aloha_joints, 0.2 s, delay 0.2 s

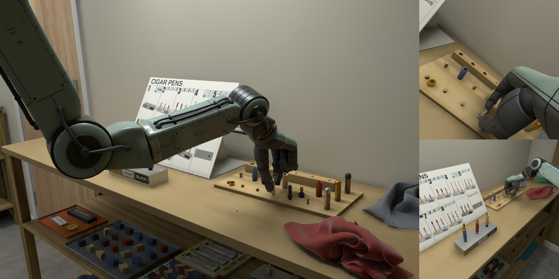R joints -1 14 87 19 -63 -28, 675 88 47, 8 4 -100, 89 45 9, 7, tips 20 38 148, 21 75 150, 8 52 89, -13 49 80. Torso joints 766. Camera 134 -702 414, 41 88 -26, 90 -43 -4
[-0.017, 0.242, 1.525, 0.327, -1.106, -0.497, 0.06, 0.020, 0.038, 0.148, 0.021, 0.075, 0.150, 0.008, 0.052, 0.089, -0.013, 0.049, 0.080, 0.766]

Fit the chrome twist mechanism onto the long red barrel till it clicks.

[-0.017, 0.238, 1.503, 0.331, -1.080, -0.506, 0.06, 0.020, 0.039, 0.148, 0.021, 0.074, 0.150, 0.008, 0.052, 0.089, -0.013, 0.048, 0.079, 0.766]
